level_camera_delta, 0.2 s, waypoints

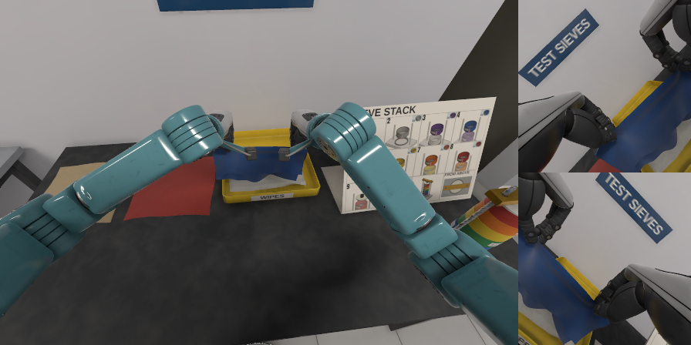R 93 364 421, -3 96 29, -12 -29 95, 0, tips 15 38 125, 21 50 125, 3 47 125. L -79 362 418, 1 96 30, -3 30 -95, 0, tips 17 -39 125, 22 -51 126, 4 -47 126. Base. Head 0 48. Camera 1353, 0 74 67, 100 0 0

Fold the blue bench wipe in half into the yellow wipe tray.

R514498539503497501500t501511497i499493497m501496498 L513499534503497500500t499488496i498508497m500504498 B500500500
